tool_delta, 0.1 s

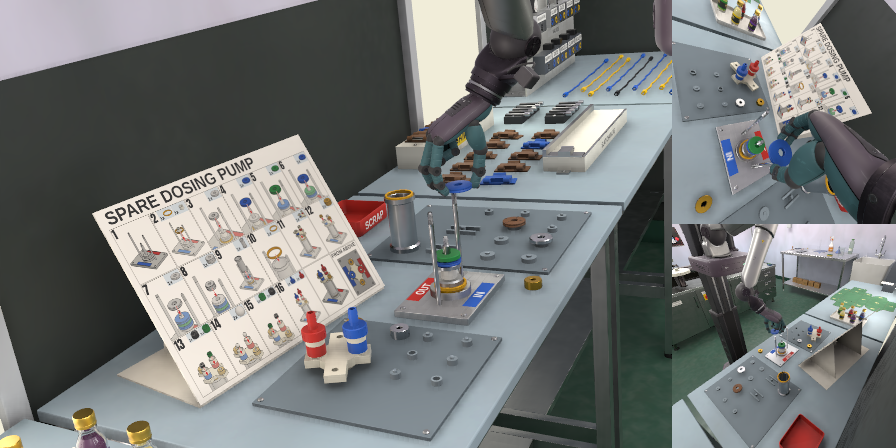R 141 383 1238, -1 100 4, -98 0 -20, 37, tips 15 20 124, 23 72 125, 7 72 125, -10 42 56, -22 42 50. Base. Camera 1369, -4 32 95, 99 13 0

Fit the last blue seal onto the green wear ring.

R513531500499500493485t501511497i499494500m500494499r500499501l501499501 B500500500
